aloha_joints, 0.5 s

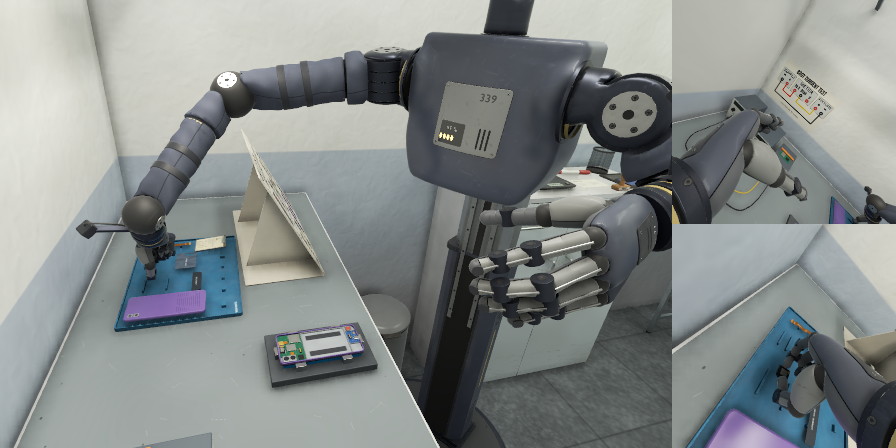R joints 80 45 -123 64 -104 80 -35, 518 -496 25, 0 0 -100, -45 -89 -1, 6, tips 18 32 106, 18 61 107, 7 45 64, -10 42 58, -21 41 52. L joints 3 44 13 139 58 -57 83, 471 201 385, 35 -88 -32, -93 -37 -1, 96, tips 15 12 123, 21 -106 124, 4 -106 125, -13 -107 122, -28 -104 102. Torso joints 813. Base. Camera 805 311 555, -67 -60 -45, -69 73 5
[0.048, 0.773, 0.222, 2.431, 1.020, -0.997, 1.445, 1.00, 0.015, 0.012, 0.123, 0.021, -0.106, 0.124, 0.004, -0.106, 0.125, -0.013, -0.107, 0.122, -0.028, -0.104, 0.102, 1.400, 0.785, -2.143, 1.112, -1.810, 1.389, -0.619, 0.06, 0.018, 0.032, 0.106, 0.018, 0.061, 0.107, 0.007, 0.045, 0.064, -0.010, 0.042, 0.058, -0.021, 0.041, 0.052, 0.813, 0.000, 0.000, 0.000]

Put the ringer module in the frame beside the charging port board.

[0.048, 0.773, 0.223, 2.428, 1.022, -0.996, 1.443, 1.00, 0.015, 0.012, 0.123, 0.021, -0.106, 0.124, 0.004, -0.106, 0.125, -0.013, -0.107, 0.122, -0.028, -0.104, 0.102, 1.495, 0.736, -2.127, 1.237, -1.879, 1.464, -0.470, 0.00, 0.018, 0.035, 0.105, 0.019, 0.058, 0.106, 0.007, 0.045, 0.064, -0.010, 0.041, 0.058, -0.021, 0.041, 0.052, 0.812, 0.000, 0.000, 0.000]
